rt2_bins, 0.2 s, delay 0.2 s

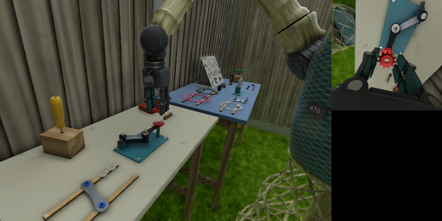R 625 -174 145, -8 -14 -99, 85 -52 0, 45. Camera 609 415 369, -2 -93 -38, -100 0 6

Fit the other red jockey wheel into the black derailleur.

0 138 145 113 124 130 128 168
